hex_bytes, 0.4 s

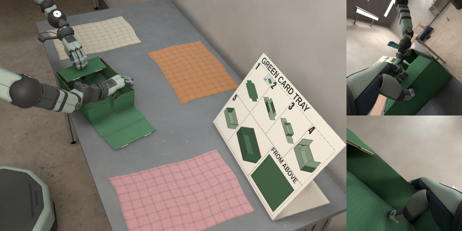R -167 948 1161, 33 82 47, 68 -55 48, 56, tips 16 2 104, 18 88 105, 4 53 101, -10 61 102. L -345 907 1244, 24 92 -32, -53 40 74, 35, tips 13 -18 104, 18 -65 105, 3 -67 105, -10 -64 102. Base. Camera 982, 1 68 73, 100 -2 0

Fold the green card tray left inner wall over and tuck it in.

8008008008008008003CA8008008008008008008008008007F28018007FD7F58457577F37F2DA87FD82680D7F77F780580681780080083D800800800800
